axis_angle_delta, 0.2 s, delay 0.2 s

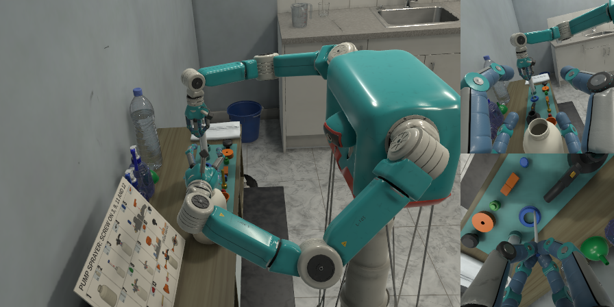R 545 -375 182, 2 0 -100, 99 -16 2, 0, tips 0 -7 122, 7 0 122, 0 7 123, -7 0 122. L 500 86 359, -11 -99 1, -83 9 55, 74, tips 0 44 123, 43 0 123, 0 -43 123, -43 0 123. Base. Camera 431 1062 981, 0 -85 -53, -100 5 -8

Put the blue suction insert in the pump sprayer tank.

right position: -0.2 1.0 4.0; rotation: 0.74 -0.02 -0.67 4.0; gripper: 0.0; thumb: 0.0 2.8 -2.4; index: -3.8 0.0 -3.9; middle: 0.0 -4.0 -4.2; ring: 3.7 0.0 -3.8
left position: 0.0 0.0 0.0; gripper: 7.4; thumb: 0.0 0.0 0.0; index: 0.0 0.0 0.0; middle: 0.0 0.0 0.0; ring: 0.0 0.0 0.0
base: 0.0 0.0 0.0
